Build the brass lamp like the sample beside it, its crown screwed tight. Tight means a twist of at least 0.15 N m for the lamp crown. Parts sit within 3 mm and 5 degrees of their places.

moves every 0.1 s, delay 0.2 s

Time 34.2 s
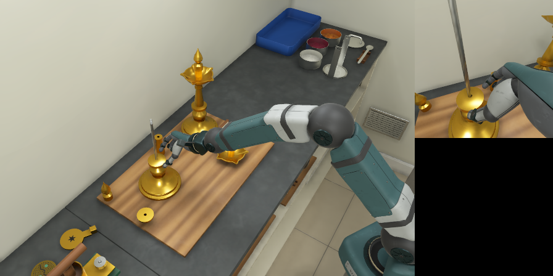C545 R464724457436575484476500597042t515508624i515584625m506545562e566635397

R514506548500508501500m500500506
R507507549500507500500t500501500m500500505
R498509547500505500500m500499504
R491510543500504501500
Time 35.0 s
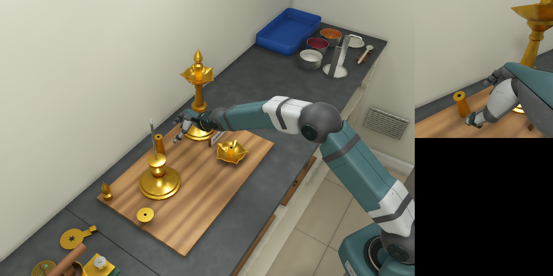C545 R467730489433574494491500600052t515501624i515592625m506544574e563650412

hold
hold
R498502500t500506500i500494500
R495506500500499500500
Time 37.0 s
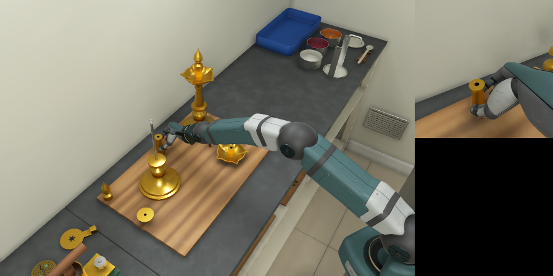C545 R453746488434574490486501599018t515522624i515567626m506544574e554668414

Rt500504500i500501500
Rt500505500
R500500500500500500500t500501500i500498500
R500500500t501509498i501488497m500500498
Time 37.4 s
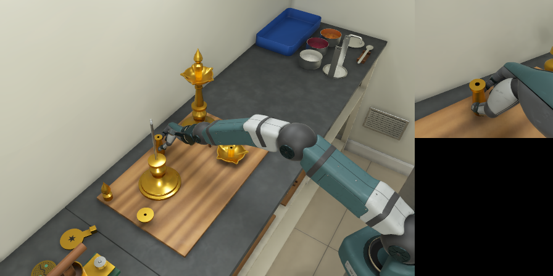C545 R453746488434574491486500599015t515526624i515567626m506544574e554668414

Rt502518495i503479494m500500497
Rt502524492i504475491m500500497
Ri504477491m500500497
Rt502525492i504476491m500500497
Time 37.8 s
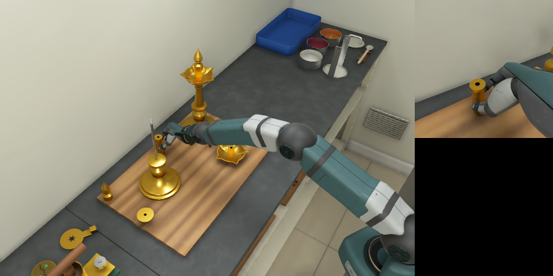C545 R453746488434574491486500599011t515527624i516563625m506544572e554668414

Rm500500497
R500498500m500500497
R500491500
R501482499t503524492i501475490m500500497
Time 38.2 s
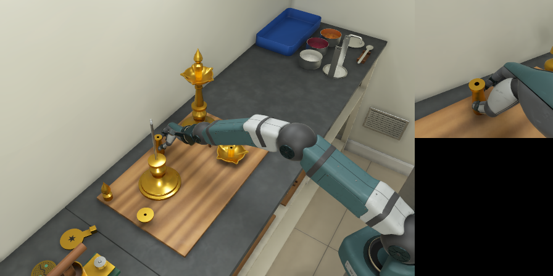C545 R453746488434574491486500599011t515528624i519563626m506544568e554668414

R505467495
R510456490t507524492m500500497
R513447486t510524492m500501498
R515446484t511524491i493477489m500501498
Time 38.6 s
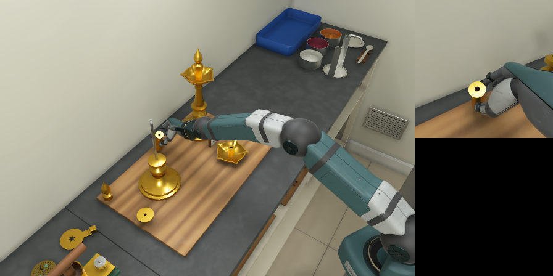C545 R455734486434574491486500599009t510528624i526561626m506544565e557658412

R515445484t512524492i493476489
R515444483t513524491i492476488
R514444483500499500500t514523492i491475488
R513444482t513525491i498476489
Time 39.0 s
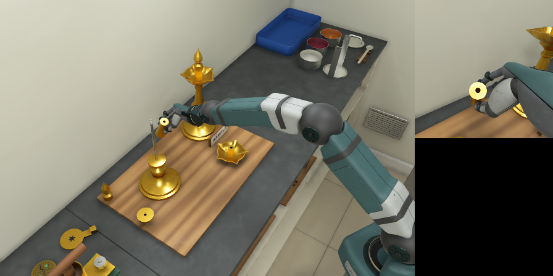C545 R461712480433574490486500599011t512528624i521562626m506545563e565641405

R511445481t505527491i504480492
R509446480500498499500t499526491
R505446478500498499500
R500448475500497500500t496524492i503477491
